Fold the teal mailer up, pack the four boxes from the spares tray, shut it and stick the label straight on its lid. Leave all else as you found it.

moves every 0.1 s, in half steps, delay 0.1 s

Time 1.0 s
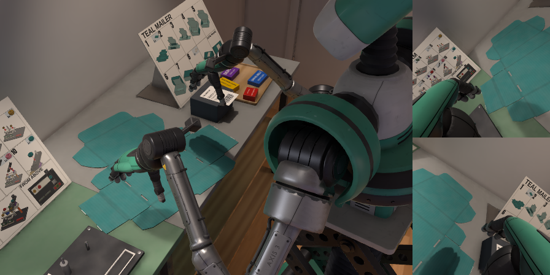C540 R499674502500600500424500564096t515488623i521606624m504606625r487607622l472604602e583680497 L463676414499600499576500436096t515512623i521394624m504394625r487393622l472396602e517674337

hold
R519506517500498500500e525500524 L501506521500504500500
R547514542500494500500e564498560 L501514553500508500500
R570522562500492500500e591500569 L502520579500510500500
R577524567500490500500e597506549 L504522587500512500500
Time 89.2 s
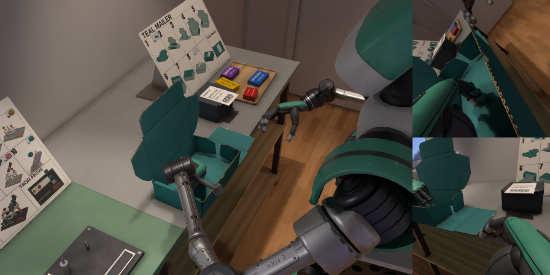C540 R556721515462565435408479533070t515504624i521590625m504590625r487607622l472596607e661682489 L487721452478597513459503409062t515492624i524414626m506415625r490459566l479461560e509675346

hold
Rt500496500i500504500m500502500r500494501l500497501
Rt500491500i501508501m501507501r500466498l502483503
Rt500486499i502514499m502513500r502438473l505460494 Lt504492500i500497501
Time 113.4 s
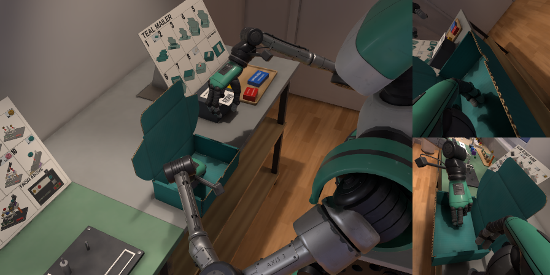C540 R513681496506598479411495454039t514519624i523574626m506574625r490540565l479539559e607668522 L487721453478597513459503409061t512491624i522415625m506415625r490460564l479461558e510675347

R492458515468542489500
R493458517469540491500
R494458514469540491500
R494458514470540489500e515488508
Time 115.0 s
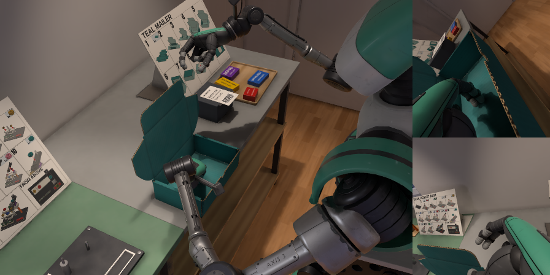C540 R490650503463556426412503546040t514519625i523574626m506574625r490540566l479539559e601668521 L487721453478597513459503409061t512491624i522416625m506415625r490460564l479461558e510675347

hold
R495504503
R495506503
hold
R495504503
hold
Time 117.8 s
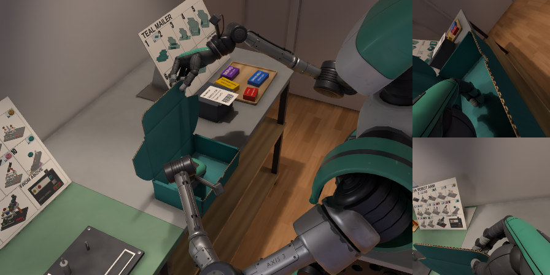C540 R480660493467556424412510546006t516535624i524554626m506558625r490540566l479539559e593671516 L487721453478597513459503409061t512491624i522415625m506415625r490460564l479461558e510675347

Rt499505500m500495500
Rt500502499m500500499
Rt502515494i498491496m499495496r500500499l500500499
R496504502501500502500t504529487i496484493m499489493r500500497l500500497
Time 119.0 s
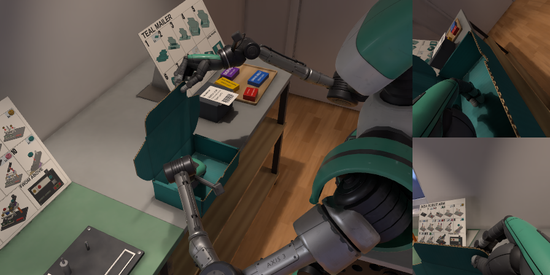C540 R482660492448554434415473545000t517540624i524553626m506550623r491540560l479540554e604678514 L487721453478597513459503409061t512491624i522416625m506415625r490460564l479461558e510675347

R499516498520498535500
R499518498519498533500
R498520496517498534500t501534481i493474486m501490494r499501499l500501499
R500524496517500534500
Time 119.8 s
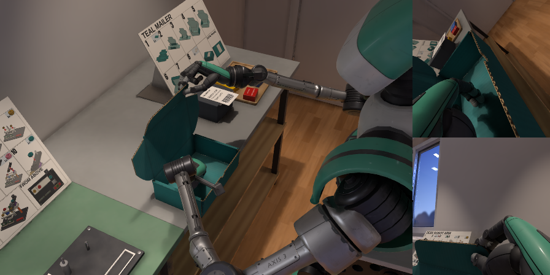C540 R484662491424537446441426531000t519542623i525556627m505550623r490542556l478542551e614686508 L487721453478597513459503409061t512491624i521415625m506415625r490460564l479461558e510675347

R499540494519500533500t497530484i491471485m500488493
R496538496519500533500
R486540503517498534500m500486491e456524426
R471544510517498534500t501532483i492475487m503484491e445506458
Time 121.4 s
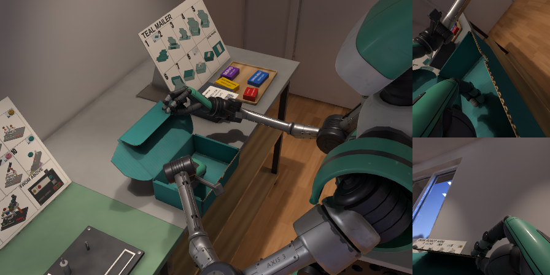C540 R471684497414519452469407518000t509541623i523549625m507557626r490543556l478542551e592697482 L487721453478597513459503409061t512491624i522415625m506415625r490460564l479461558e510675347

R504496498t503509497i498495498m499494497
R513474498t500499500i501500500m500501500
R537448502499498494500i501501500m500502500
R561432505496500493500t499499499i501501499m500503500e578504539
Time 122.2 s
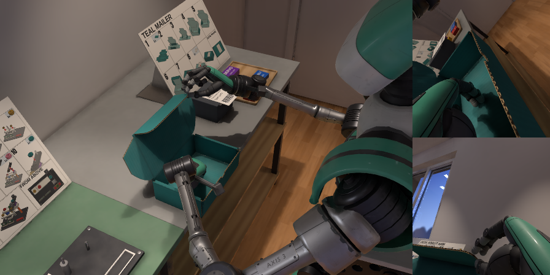C540 R488667498418528450455414524009t509536623i524557625m507562625r490542556l478541552e613695495 L487721453478597513459503409061t512491624i522416625m506415625r490460564l479461558e510675347

R525468514480498465500t504483501i499517500m499515500r500499504l501499506
R522472516481500467500m500509500r500497504l501499504
R513484513488500477500t502495500i500506500r500498503l501499504
R504496507t501498500r500499503l500500502
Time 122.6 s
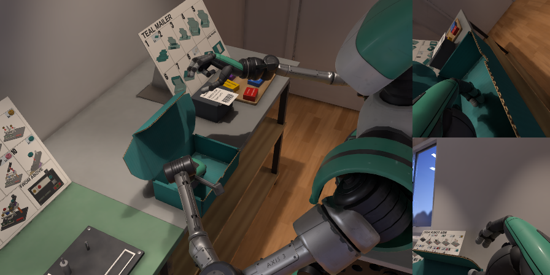C540 R494661501426540446437430534043t514518624i523576626m507577625r490540562l479539558e626675517 L487721453478597513459503409061t512491624i522415625m506415625r490460564l479461558e510675347

Rr500500502
Rr500500502l500500501
R495502503499500498500r500500502
R491506513494500488500r500501501
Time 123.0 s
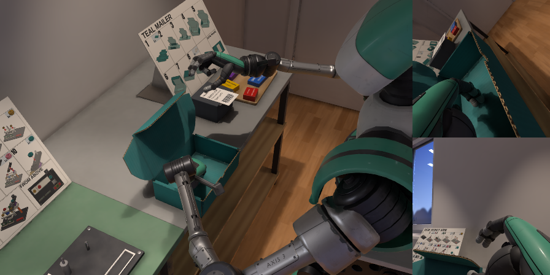C540 R495660501427541445435432534045t515517624i524576625m507577625r490539565l478539559e627670520 L487721453478597513459503409061t512491624i522415625m506415625r490460564l479461558e510675347

R489512528487500475500r500501501
R489514537482500469500
R489516539482500469500
R489514539484500468500e488438524
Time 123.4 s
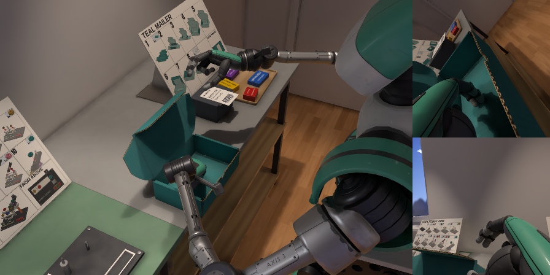C540 R493662506435547440425447540045t515517624i524576625m507577625r490540566l478539560e626659526 L487721453478597513459503409061t512491624i522415625m506415625r490460564l479461558e510675347

R489514539484500468500e483446520
R490514539484502468500e484462513
R489516537483502466500e477480507
R488516538483500466500e471488505
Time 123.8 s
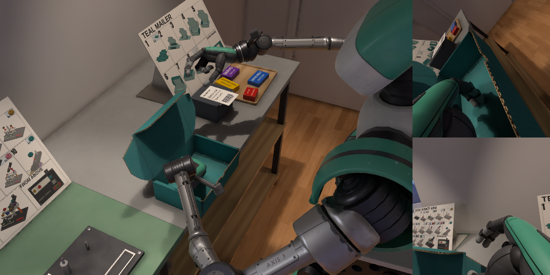C540 R492665513446553434416470545045t515517624i524576625m507577625r490540566l478539560e623650530 L487721453478597513459503409061t512491624i522415625m506415625r490460564l479461558e510675347

R487516536484500468500
R487516536484500468500
R487516536484500468500
R487516536482500469500
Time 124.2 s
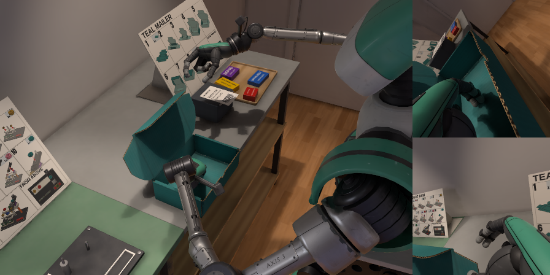C540 R491668520459556427412496547045t515517624i524576625m507577625r490540566l478539560e617648531 L487721453478597513459503409061t512491624i522415625m506415625r490460564l479461558e510676347

R488518533482500469500
R488524526486500471500
R491536513488500477500
R496560488493500486500
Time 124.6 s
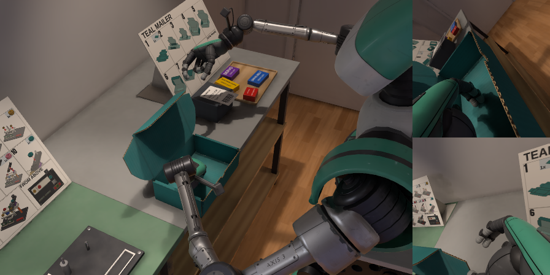C540 R490672525471554421413520545045t515517624i524576625m507577625r490540566l478539560e607648530 L487721453478597513459503409061t512491624i522415625m506415625r490460564l479461558e510676347

R500578464
R493576445e507518496
R483558439
R476542440
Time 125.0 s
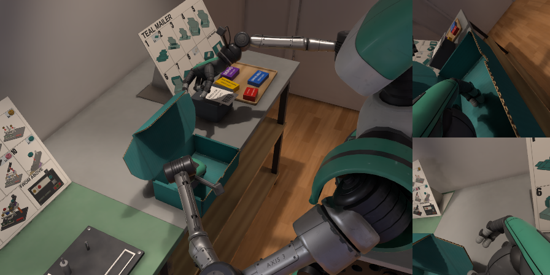C540 R489685517473553420414524545045t515517624i524576625m507577625r490540566l478539560e607651529 L487721453478597513459503409061t512491624i522415625m506415625r490460564l479461558e510676347

R479536450
R486522473
hold
R497504499
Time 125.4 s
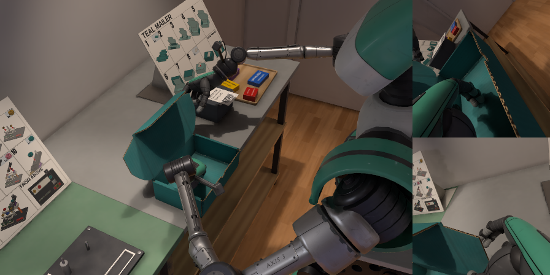C540 R486691509473553420414524545045t515517624i524576625m507577625r490540566l478539560e605654528 L487721453478597513459503409061t512491624i522415625m506415625r490460564l479461558e510676347

hold
Rt500503500i500497500m500497500
R497502504t500505500i500495500m500495500
Ri500495500m500495500
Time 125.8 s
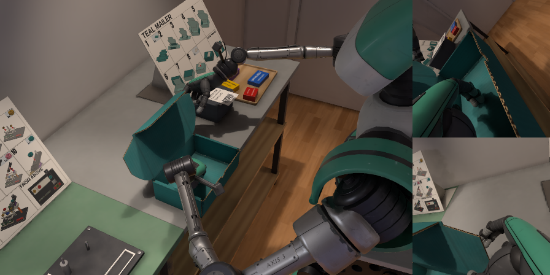C540 R486691508473553420414524545043t515518624i524575625m507576625r490540566l478539560e605654528 L487721453478597513459503409061t512491624i522415625m506415625r490460564l479461558e510676347

Rt500504500i500495500m500495500
R496502502t500504500i500495500m500495500
Ri500495500m500495500
Rt500504500i500495500m500495500
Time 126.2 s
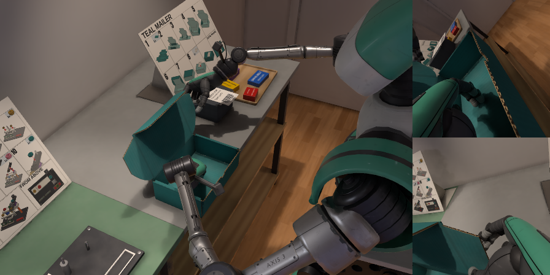C540 R486691509473553420414524545031t515523624i524569625m507569625r490540566l478539560e605654528 L487721453478597513459503409061t512491624i522415625m506415625r490460564l479461558e510676347

Rt500504500i500495500m500495500
Rt500504500i500495500m500495500
Rt500504500i500495500m500495500
Rt500504500i500495500m500495500
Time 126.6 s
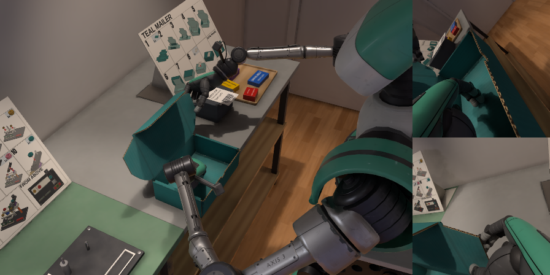C540 R486691509473553420414524545021t515527624i524563626m507563625r490540566l478539560e605654528 L487721453478597513459503409061t512491624i522415625m506415625r490460564l479461558e510676347

Rt500504500i500495500m500494500
Rt500504500i500494500m500494500
Rt500504500i500494500m500494500
Rt500504500i500494500m500494500
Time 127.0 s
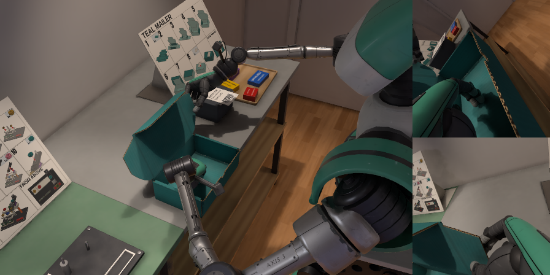C540 R486691509473553420414524545010t515532624i524556626m507557626r490540566l478539560e605654528 L487721453478597513459503409061t512491624i522415625m506415625r490460564l479461558e510676347

Rt500505500i500495500m500495500
Rt500505500i500499499
Rt500505500
Rt500503499i499496499m499497499
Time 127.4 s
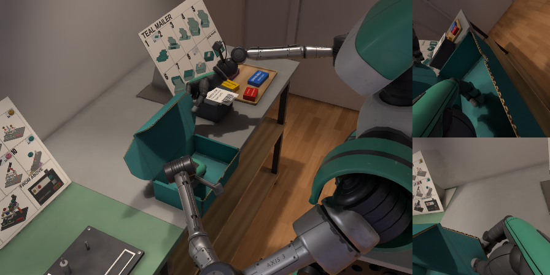C540 R486691509473553420414524545001t515536625i524553626m507551626r490540566l478539560e605654528 L487721453478597513459503409061t512491624i522415625m506415625r490460564l479461558e510676347

Rt501510497i498491498m499494497r500500498l500500498
R496502502502502499500t502517493i497487496m499490494r500500497l501500497
R501502497503514496500t502519492i497488495m499490494
R505498493506526495500t502521492i497488495m499490495r500500497l501501497
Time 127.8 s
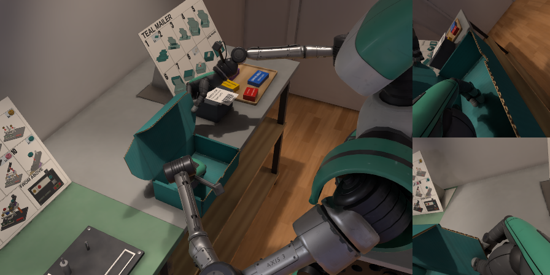C540 R486691509472554421415524547000t515537624i524550626m507550625r490540564l479539557e605654528 L487721453478597513459503409061t512491624i522415625m506415625r490460564l479461558e510676347

R510496488506532495500r500500497
R511496486507532496500i496490496l500500498
R509496482506534495500r500500497l500500498
R506496481506534495500
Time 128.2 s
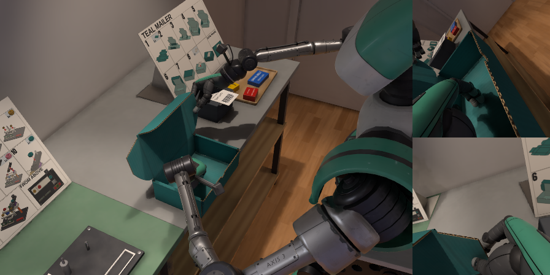C540 R489690507457559432428524566000t515537624i525549625m509550626r490540561l479540555e611648530 L487721453478597513459503409061t512492624i522416625m506415625r490460564l479461558e510676347

R506496481506534495500t503520492m496489494r500501497l500501498
R503496480506532495500
R502496477506532495500e487504497
R498496474508534494500t506520493r499501498l500501498
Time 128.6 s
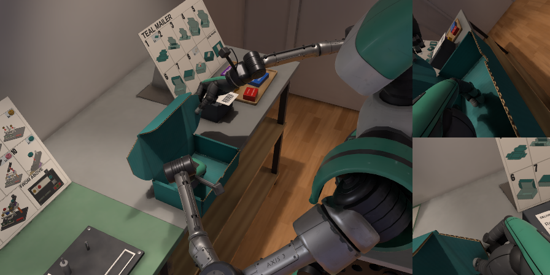C540 R490689505444564447447523582000t513538624i523550625m501550626r490541558l479541553e613648531 L487721453478597513459503409061t512492624i522416625m506415625r490460564l479461558e510676347

R496496471508534494500
R495498469506532495500
R495498471506532495500t505520492i497488495r500502499
R495498473506530495500
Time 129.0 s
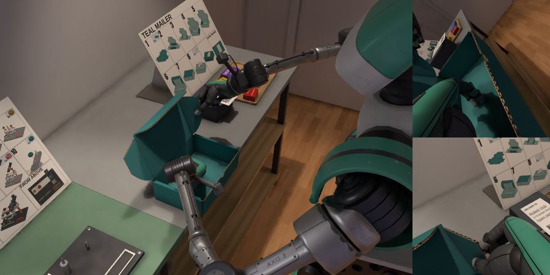C540 R491688502436568465469519593000t514537624i524551626m502548625r490541556l478542551e608650530 L487721453478597513459503409061t512492624i522416625m506415625r490460564l479461558e510675347

R495500480504520496500
Rt502521492i496486495m503492496
R493502495
hold
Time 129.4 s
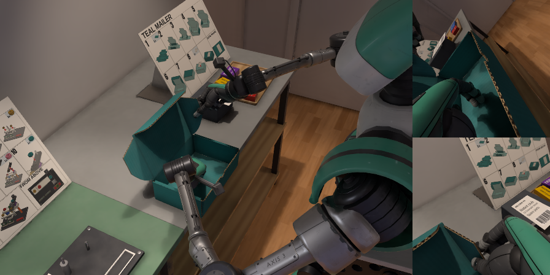C540 R491688499433570475482517597000t515537624i524551626m504548625r490543556l478542551e602652528 L487721453478597513459503409061t512492624i522416625m506415625r490460564l479461558e510675347

R495502494500496500500t501516494i498490496m500494497
R506500486501490506500t500506498i500497499m499498499
R520496477501484511500t500499500i500501501m499500500
R520494472501482511500i500502501m499501500
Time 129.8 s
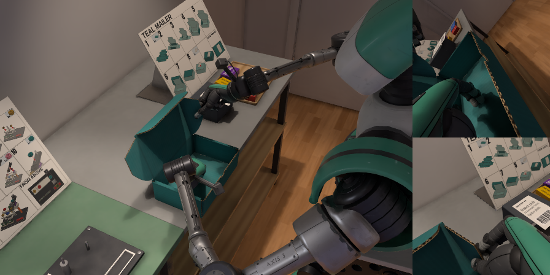C540 R492688498432569473478516596000t515535625i524552626m505549625r490543556l478542551e603652528 L487721453478597512459503409061t512492624i521416625m506415625r490460564l479461558e510675347

R511494468499482507500t500499500i499502500m499501499
R499498458497480504500t500498500m499501499e506494504
R490500449495476503500t500496499i499501498m500506499r500499501l500499501
R476504452493476499500t499491499i499506497m501514499r500499502
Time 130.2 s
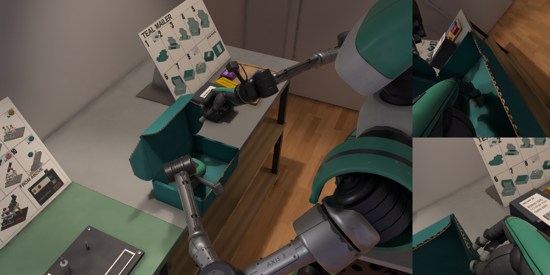C540 R495687492433565465466515593012t516531625i524565629m503552625r490543556l478542551e608652529 L487721453478597513459503409061t512492624i521416625m506415625r490460564l479461558e510675347

R462508461490476494500t499487498i498507494m501519500r500498506l501498505
R447512484488478486500t499484499i500519495m502519500r500499504l501499504
R442516500487480484500t500483500i499523496m502518501r500497505
R454512506489488488500t500490501i500521498r500498503l501498503
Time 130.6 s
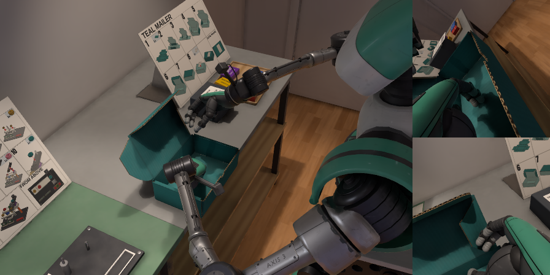C540 R488688484443565450453524585041t515517624i523574622m505572625r490541561l479540555e603652528 L487721453478597513459503409061t512492624i521415625m506415625r490460564l479461558e510675347

R479508506495494494500t500496500i500514498m501507500r500499503l501499503
R517498503501494506500t500501500i500508500r500500502
R550492502506490517500i501503501
R570490505505482520500i501500502r500501502l500500501e592478518
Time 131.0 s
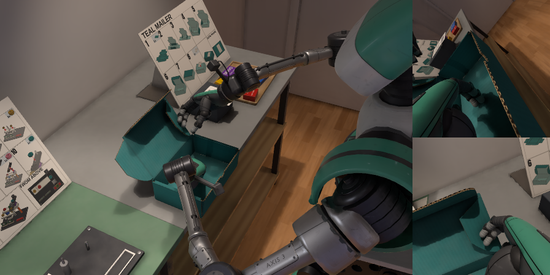C540 R487688485447564445448526581060t515511624i523590621m506582625r490539564l479539558e601652528 L486721453478597513459503409061t512492624i521415625m506415625r490460564l479461558e510675347

R576492513503476519500i501499503l500500501e602464516
R575494525501474515500i501498503
R576498531499472512500i501495503
R577500537500470509500i500493501l500500501
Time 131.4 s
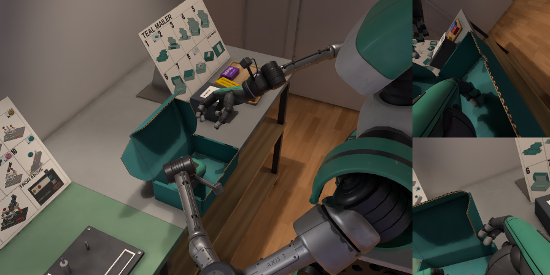C540 R503686488448559438433516572059t515511624i524589624m506582625r490540566l479539559e620646531 L487721453478597513459503409061t512492624i521416625m506415625r490460564l479461558e510675347

R571500538500472509500
R543500528i500496500
R513500513499494503500
hold
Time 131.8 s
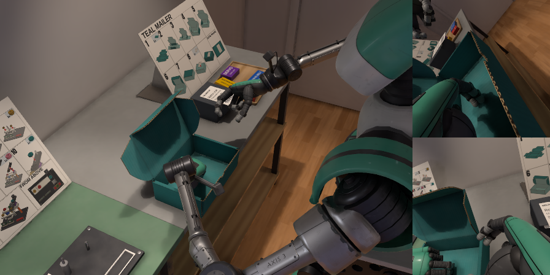C540 R515685494455557431422512561056t515511624i524583625m506582625r490540566l479539560e637637529 L487721453478597513459503409061t512492624i521416625m506415625r490460564l479461558e510675347

hold
R497510499512490496500t500497500i500503500m500503500 L496486504t503493501i502504501m500506500
R500516500524480495500t500494500i500506500m500506500 L494442510t504481499i502510500m500511499r500500499l500500499
R502518499530476494500m500506500 L496402502500502500500t503468494i500517498m500517496r500500497l500500497
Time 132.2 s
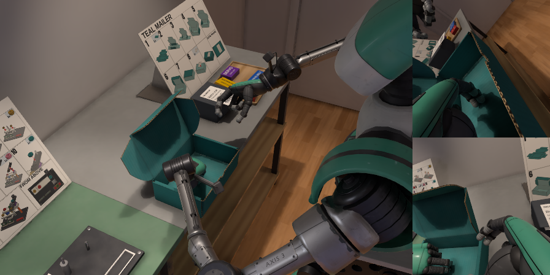C540 R515687494459561432419510558058t515510624i524583625m506583625r490540566l479539560e637637529 L486719453479597511459502409056t514488624i523417625m506418625r490460564l479461558e509675347

R504518498530476494500 L503396476499500498500t504461488i499521496m500520494l501500497
R502496499498500501500 L502502499500500500500t499508501i501498500m500497501r500500502l500500502
Lr500500502l500500503
R501496502492508502500 Lm500488504
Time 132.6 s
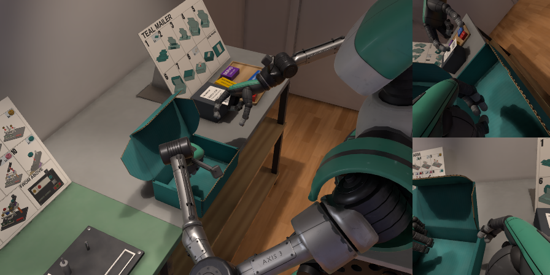C540 R516688494464567435415506553067t515506624i524588625m506588625r490540566l479539560e635638530 L486710453479597511459502409018t516464621i523431624m506431623r490460563l479461557e507671347

R500502500 Li500496501r500500502l500500501
hold
L502500499
R500506500508494498500 L500484491499496498500
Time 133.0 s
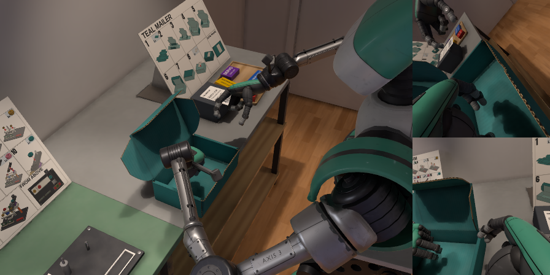C540 R516688494464567435416506554067t515506624i524588625m506588625r490540566l479539560e636638530 L486711453479597512459502409045t515483624i524423625m506423625r490460566l478461559e507673348

R502512499518486495500 L498464479499492494500
R502516499526480494500 L495448469497490490500
R503516496530478494500 L496444466496490488500
R497514481531482491500 L494454467497484486500
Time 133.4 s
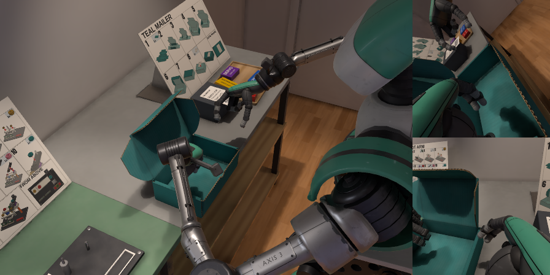C540 R516691494472576441411502545067t515506624i524588625m506588625r490540566l479539560e634638530 L486703449483598509464503407045t515483624i524423625m506423625r490460566l478461559e507670345

R490512462533488490500 L490472467496478479500
R484512446535494489500 L485482465496474475500
R479510437538496490500 L482486464495472473500
R477508433539498489500 L485486465495470473500
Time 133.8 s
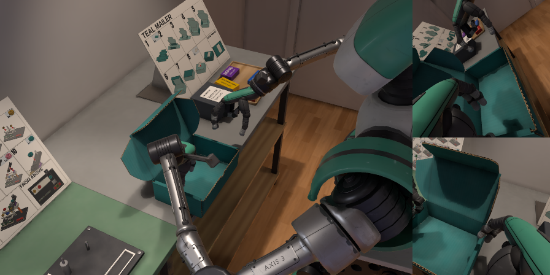C540 R515694486482590459408499538067t515506624i524588625m506588625r490540566l479539560e626641531 L484697442496600506480505402045t515483624i524423625m506423625r490460566l478461559e506668340

R476508431539500489500e394526495 L486484467495470473500
R468514433537500488500 L485484465496472475500
R457520437534500487500 L484484463496472475500
R437532442530500485500 L484484463496472475500
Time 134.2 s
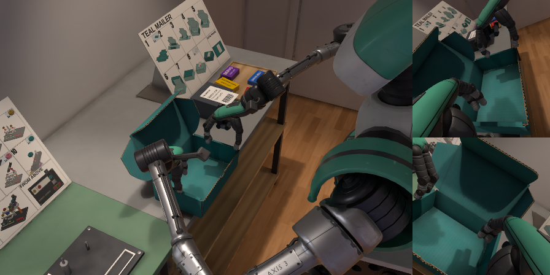C540 R509697474490598485407496537067t515506624i524588625m506588625r490540566l479539560e605647530 L482694434514599504501504400045t515483624i524423625m506423625r490460566l478461559e507666335

R422546448525500483500 L485484465496472475500
R427570467518500487500e401524442 L479488468500472473500
R447592489e448528459 L473490473504472473500
R474588502502500499500 L468492480508472476500
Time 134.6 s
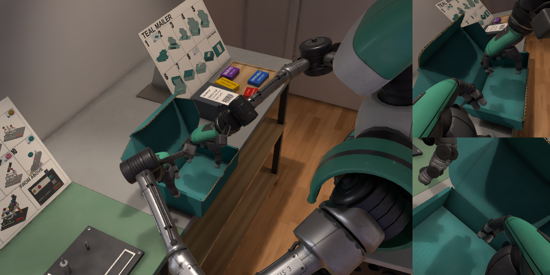C540 R495708465500600501407500537067t515506624i524588625m506588625r490540566l479539560e580653519 L478691428531595508522501402045t515483624i524423625m506423625r490460566l478461559e508664330

R493568504 L466494486511474477500
R500544504 L461494486513472478500
R503532501 L463496485512472476500
R502524499 L463496485511472477500e507498487
